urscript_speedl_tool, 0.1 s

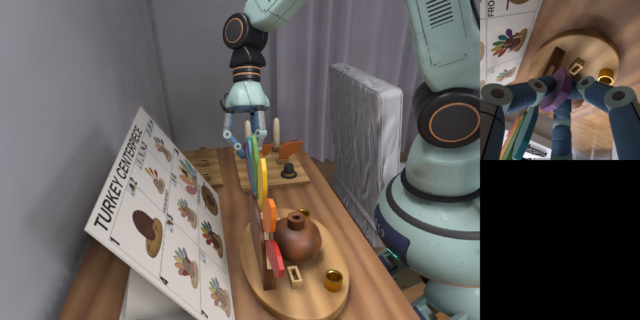R 1 312 618, -2 90 -44, 99 7 10, 3, tips 0 -12 146, 7 6 144, -5 6 144. Base. Camera 481, -3 47 88, 100 6 0

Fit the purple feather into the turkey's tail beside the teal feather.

speedl(in_tool([-0.012, 0.004, 0.022, 0.00, 0.00, 0.00]), a=5)
rq_move(255)
set_thumb([0.000, 0.000, 0.000])
set_index([0.000, 0.000, 0.000])
set_middle([0.000, 0.000, 0.000])
set_base([0.000, 0.000, 0.00])
